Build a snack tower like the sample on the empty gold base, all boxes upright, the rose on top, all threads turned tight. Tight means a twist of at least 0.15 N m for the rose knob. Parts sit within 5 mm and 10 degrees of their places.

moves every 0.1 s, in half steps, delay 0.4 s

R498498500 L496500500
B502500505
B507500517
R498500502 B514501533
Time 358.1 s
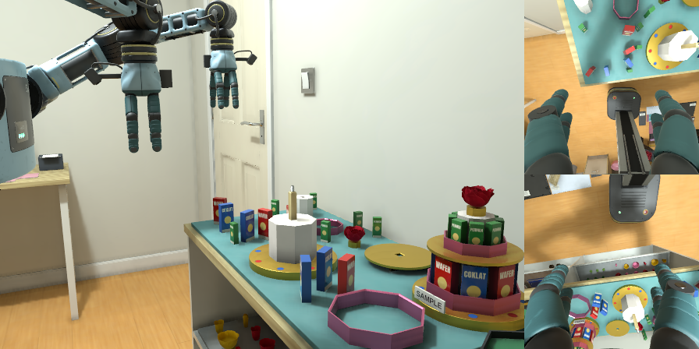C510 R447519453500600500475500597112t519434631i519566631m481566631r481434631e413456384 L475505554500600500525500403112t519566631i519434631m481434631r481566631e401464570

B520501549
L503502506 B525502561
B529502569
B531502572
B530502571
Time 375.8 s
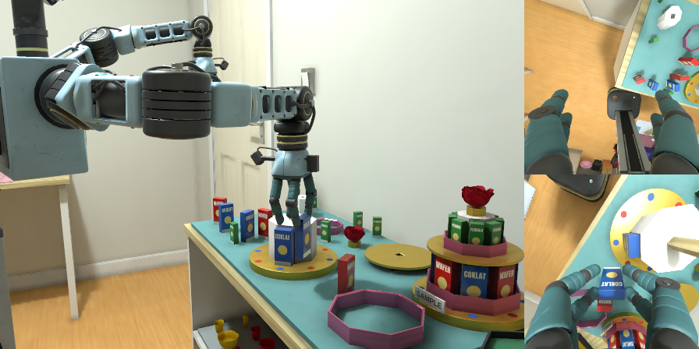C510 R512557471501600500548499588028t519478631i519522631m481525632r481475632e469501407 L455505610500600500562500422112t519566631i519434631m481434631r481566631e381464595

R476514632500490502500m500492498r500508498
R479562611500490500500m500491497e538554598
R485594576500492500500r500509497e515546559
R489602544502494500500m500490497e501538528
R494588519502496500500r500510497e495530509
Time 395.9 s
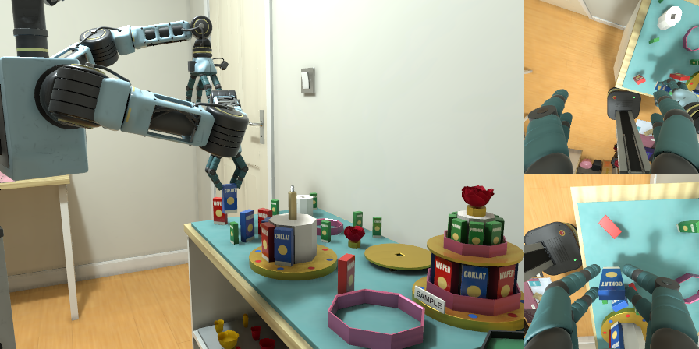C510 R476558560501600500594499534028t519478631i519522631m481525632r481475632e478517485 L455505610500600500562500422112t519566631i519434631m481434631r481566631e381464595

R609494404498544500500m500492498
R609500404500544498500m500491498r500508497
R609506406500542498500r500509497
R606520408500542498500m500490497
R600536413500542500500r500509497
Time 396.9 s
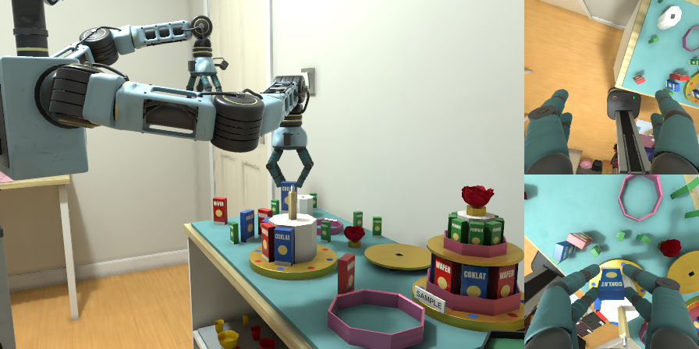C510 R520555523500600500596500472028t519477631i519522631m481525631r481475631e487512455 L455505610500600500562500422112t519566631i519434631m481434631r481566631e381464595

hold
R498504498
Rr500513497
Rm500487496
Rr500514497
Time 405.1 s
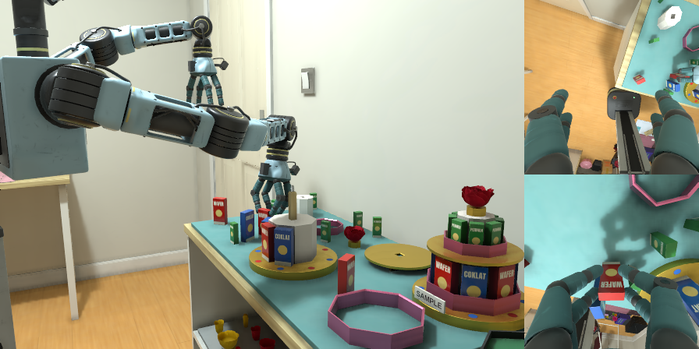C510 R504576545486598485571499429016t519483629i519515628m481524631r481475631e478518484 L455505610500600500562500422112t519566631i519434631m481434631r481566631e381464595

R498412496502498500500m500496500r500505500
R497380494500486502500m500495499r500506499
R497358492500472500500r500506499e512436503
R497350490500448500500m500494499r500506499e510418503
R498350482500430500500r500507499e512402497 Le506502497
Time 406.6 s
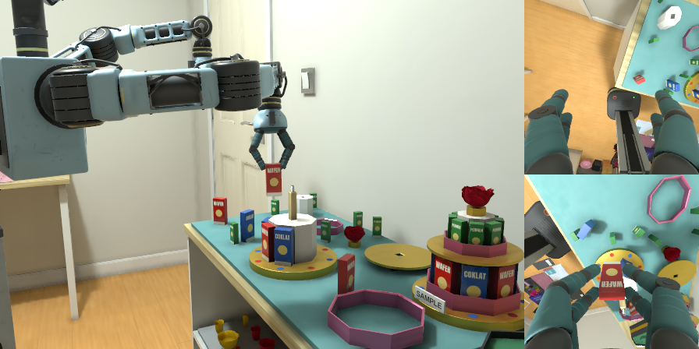C510 R506545528504598480599499514028t519478631i519522631m481525632r481475632e487495466 L455505610500600500562500422112t519566631i519434631m481434631r481566631e381464594

R497538492500498500500
Rm500489497r500511497
hold
Rr500512497
Rm500488497
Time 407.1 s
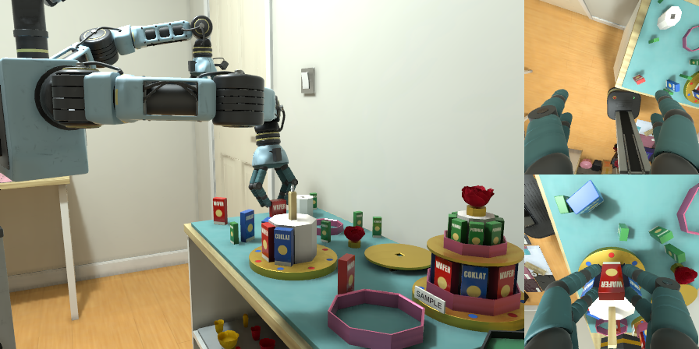C510 R506564519508598481592500539028t519478631i519522631m481524631r481475631e488502455 L455505610500600500562500422112t519566631i519434631m481434631r481566631e381464594

hold
R500504498500498500500r500513496
R500514498
R500522498m500487497
R500526496r500513496
R500524496r500514496
R498518496
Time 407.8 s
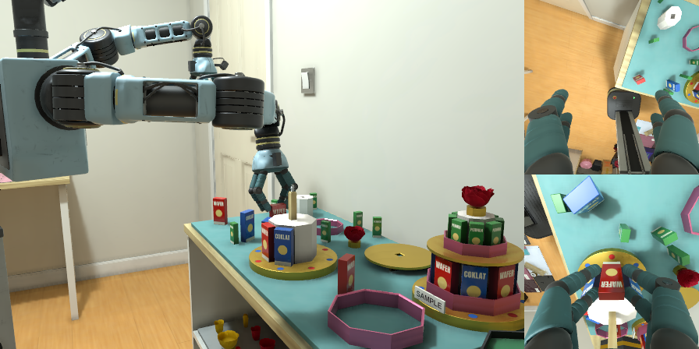C510 R506566519508598481592500539028t519478631i519522631m481524631r481476631e488503454 L455505610500600500562500422112t519566631i519434631m481434631r481566631e381464594

R498512498t500489500i500511500m500497498r500503498
Rm500499498r500501498
Rm500500498r500499498
Rm500501499r500499499
Rm500502499r500498500
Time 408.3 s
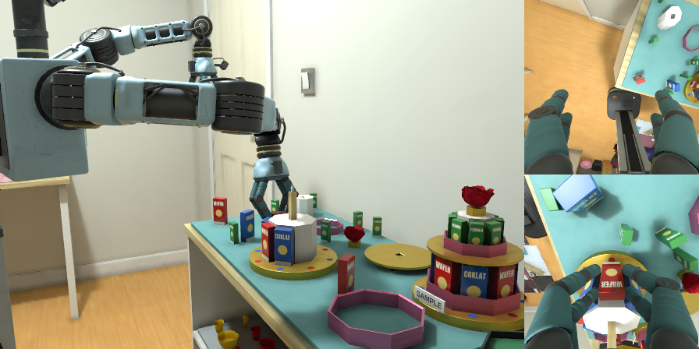C510 R506571518508598481592500540029t519477631i519523631m481524631r481476631e488505454 L455505610500600500562500422112t519566631i519434631m481434631r481566631e381464594

Rm500503500r500497500
R495500505498500498500m500505501r500495501
R490502517496500497500m500505501r500495501
R488506530491500495500m500504501r500496501
R487510542487500494500r500497501
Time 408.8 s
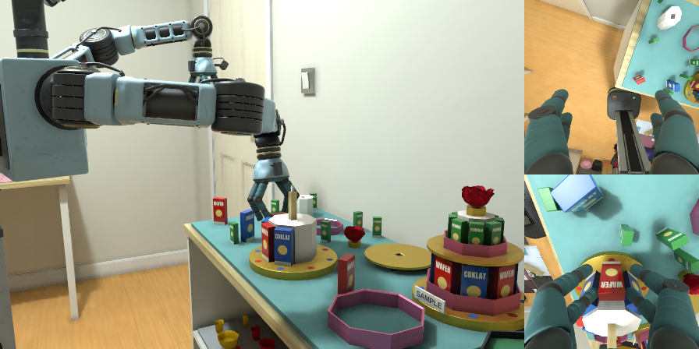C510 R506571518508598481592500540049t519467631i519533631m481527630r481473630e488505454 L455505610500600500562500422112t519566631i519434631m481434631r481566631e381464594

R499522542485500494500
R521538540483500492500m500501500
R535544526487500494500
R539534507491500495500
R533520490
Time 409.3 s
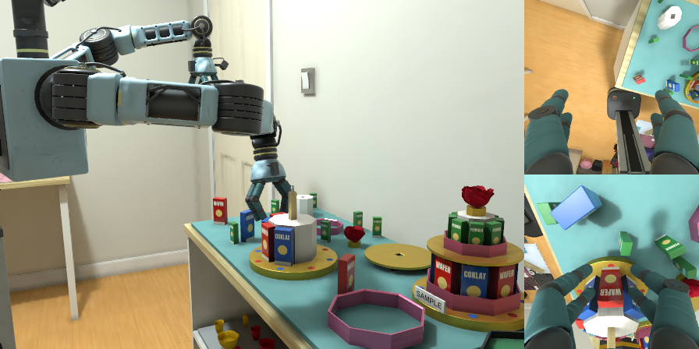C510 R505573523510597476592500540050t519467631i519533631m481532631r481468631e487506460 L455505610500600500562500422112t519566631i519434631m481434631r481566631e381464594

R523508477
R517502472
R511500472e504492481
R507498477
R504498483
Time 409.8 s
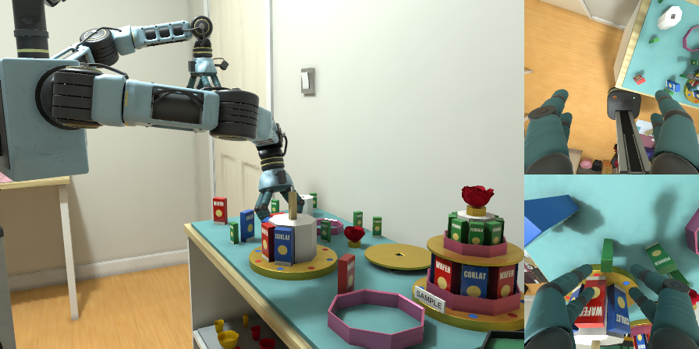C510 R511579526513594469592500539050t519467631i519533631m481533631r481467631e485509471 L455505610500600500562500422112t519566631i519434631m481434631r481566631e381464594

R503498490
hold
hold
hold
R495492505
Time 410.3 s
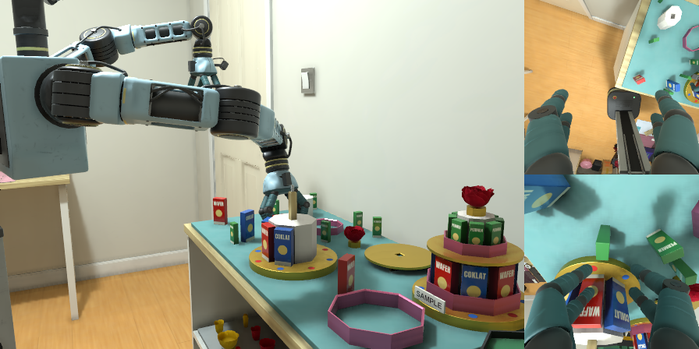C510 R514580522514594469592500540050t519467631i519533631m481533631r481467631e486508467 L455505610500600500562500422112t519566631i519434631m481434631r481566631e381464595

R492484513
R487460522502500500500
R483438528506498501500
R475434527515488506500
R467444524524474513500
R457460523532462518500
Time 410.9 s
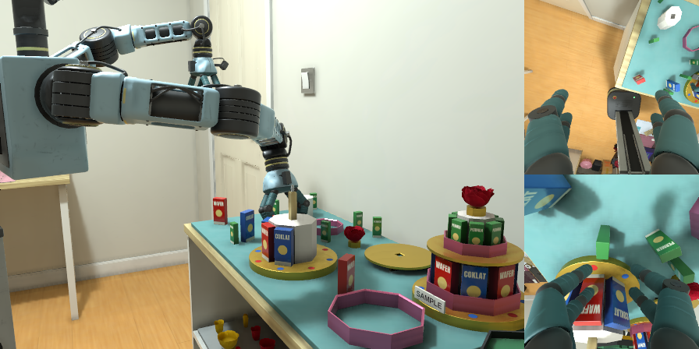C510 R513577523514594469592500540050t519467631i519533631m481533631r481467631e486507468 L455505610500600500562500422112t519566631i519434631m481434631r481566631e381464595

R446470523539454523500
R439478526540450529500
R437484526540448531500
R443492525534452532500
R450500520530460529500
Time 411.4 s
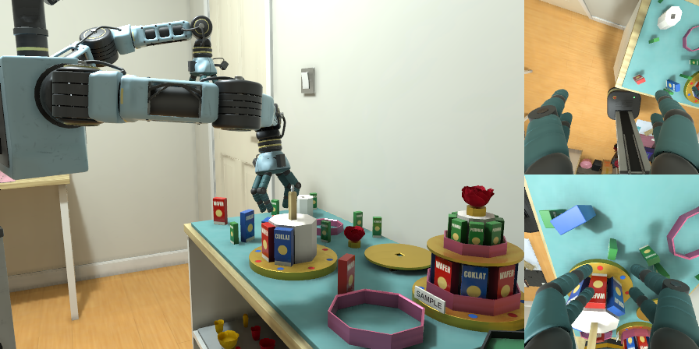C510 R507568529510598484585500552050t519467631i519533631m481533631r481467631e487504464 L455505610500600500562500422112t519566631i519434631m481434631r481566631e381464595

R463508515521470524500e498514486
R473512511514478518500e500508496
R485510506509486511500e500504502
Re500502504
hold
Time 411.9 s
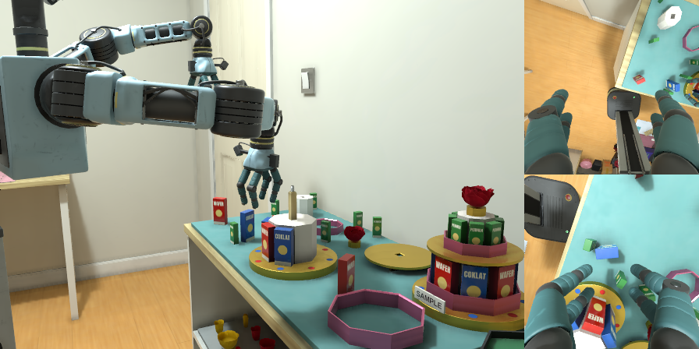C510 R495566534489599509563499578050t519467631i519533631m481533631r481467631e488507454 L455505610500600500562500422112t519566631i519434631m481434631r481566631e381464595

hold
hold
R496514500
R494528501
R494540501
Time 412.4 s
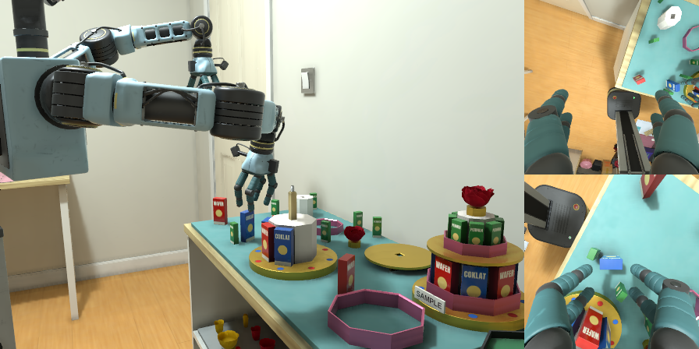C510 R493567535484598512558499582050t519467631i519533631m481533631r481467631e488507453 L455505610500600500562500422112t519566631i519434631m481434631r481566631e381464594

R496540500500502500500i500499500r500501500
R496534500t500504499i500494499m500494499r500506499
R496526500t500505500i500495500m500495500r500505500
R498514500500500500500t500505500i500495500m500495500r500505500
Rt500505500i500496500m500496500r500505500
Rt500502500i500499500m500499500r500502500
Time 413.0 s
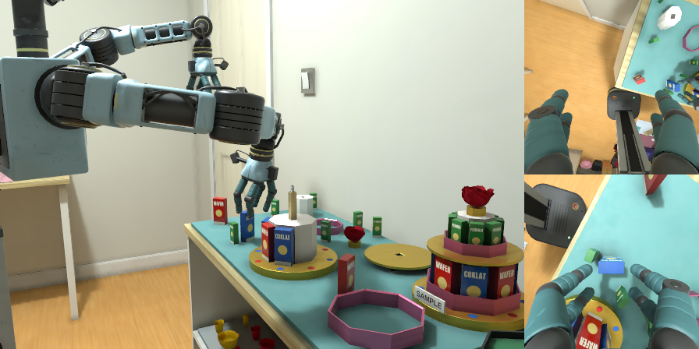C510 R493573535483598512558500581049t519467631i519533631m481533631r481467631e487510454 L455505610500600500562500422112t519566631i519434631m481434631r481566631e381464594

R498500498t500504499i500495499m500495499r500506499
Rt500507499i500489498m500489498r500511498
R498498498t500510497i500484496m500485496r500515495
R498490498t500509498
R498476498t500509498i500486497m500493498r500507498
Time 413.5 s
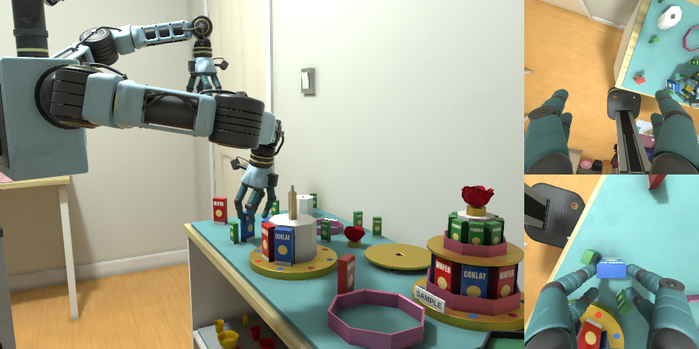C510 R493576536483598512558500581037t519474631i519527631m481527631r481474631e487511454 L455505610500600500562500422112t519566631i519434631m481434631r481566631e381464594

R502448498t500507499i500489498m500500501r500500501
R509420495t500505499i500492498m500504502r500496502
R529394486t500504500i500494499m500506503r500493503
R550382478t500503500i500495499m500507502r500493502
R576388466500496500500i500496499
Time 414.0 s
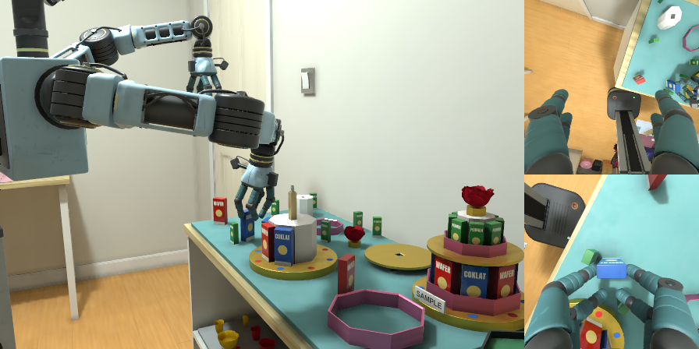C510 R493575535483598512558500581032t519476630i519525631m481513627r481488627e487511454 L455505610500600500562500422112t519566631i519434631m481434631r481566631e381464594

R596402458498490500500t500502500m500505501r500496501e503458506
R613422450498486500500i500497500r500497501e502466514
R620438445500486500500r500497501e502470520
R616452429500486500500t500502499i500498499m500502500e499478512
R606458412500486498500i500497499r500498500e500478502
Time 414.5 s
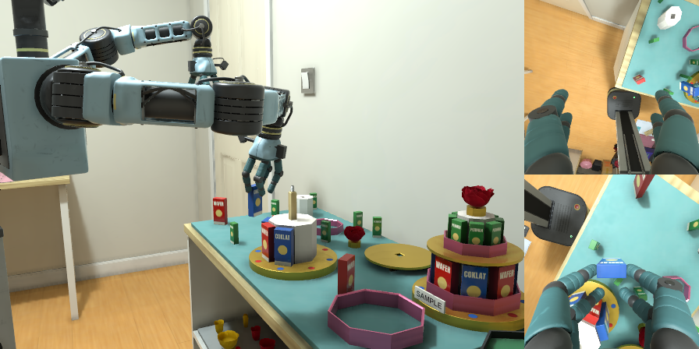C510 R502554532483598512558499582034t519475631i519525631m481520630r481481630e488503452 L455505610500600500562500422112t519566631i519434631m481434631r481566631e381464594

R585466391498486498500e500482480
R567474373498486498500r500500499e497490458
R554498364498486498500t500504499i500493498m500496499r500504499e495498444
R544526366500486498500t500506499i500490498m500494499r500506499e495506440
R536564385500486498500i500490498m500493499r500506499
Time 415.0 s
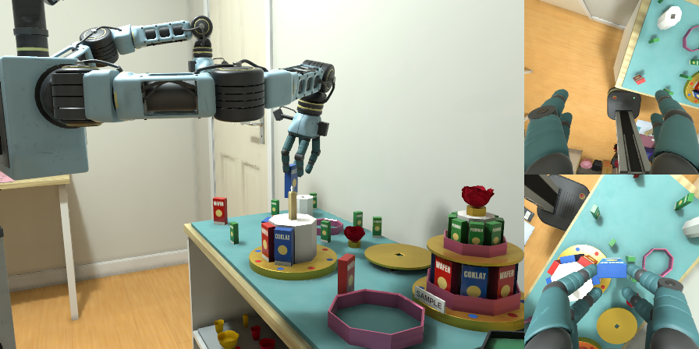C510 R523543521481598511550500586035t519475631i519526631m481523631r481478631e488498453 L456505610500600500562500422112t519566631i519434631m481434631r481566631e381464595

R527594410500486500500m500496499
R517608440498490500500t500504499i500493499m500500499r500501500
R508602465t500503499i500495499m500503500r500497500
R502582482i500496499m500504501r500496501
R499560492t500502500i500496499m500504501r500496501
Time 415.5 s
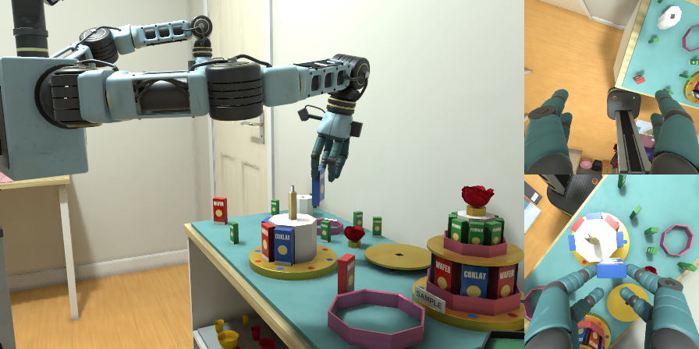C510 R535544496481598510542499591033t519475631i519525631m481518630r481482630e487498442 L455505610500600500562500422112t519566631i519434631m481434631r481566631e381464594

R498536496i500497499m500503501r500497501
hold
Ri500496499
hold
hold
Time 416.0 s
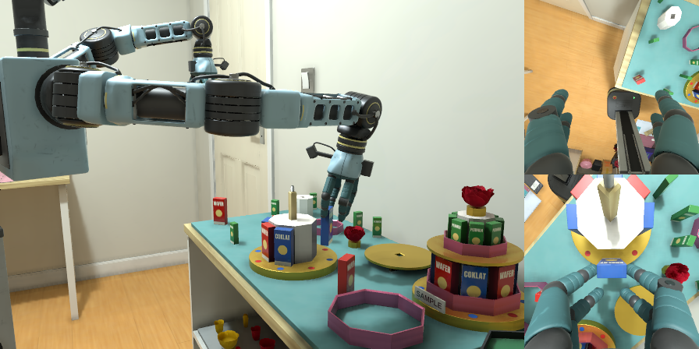C510 R538563488480598508538500593034t519475631i519526631m481520630r481480630e486504439 L456505610500600500562500422112t519566631i519434631m481434631r481566631e381464594

hold
Ri500497499r500499500
R496498502m500501500
R494496503
Ri500496500
Ri500495500m500499500r500501500
Rt500503499i500494499m500498500r500502500
Ri500495499
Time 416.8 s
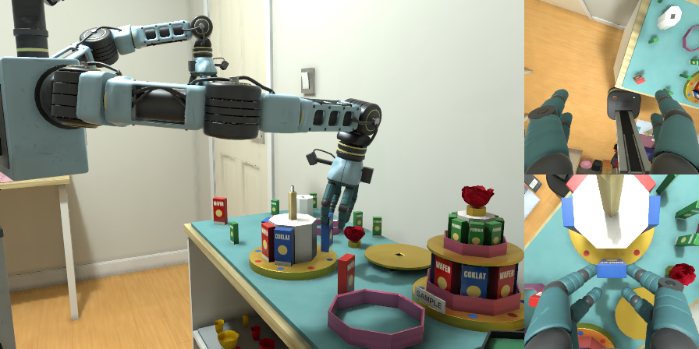C510 R538566488480598508538500593035t519475631i519526631m481522630r481478631e486505439 L456505610500600500562500422112t519566631i519434631m481434631r481566631e381464594

Ri500496499m500499500r500501500
R496500500t500502499i500497499m500501500r500499500
R492510503502498504500t500501500m500502500r500498500
R486522504503496508500
R483528506505496507500t500503500i500495499m500499500r500501500
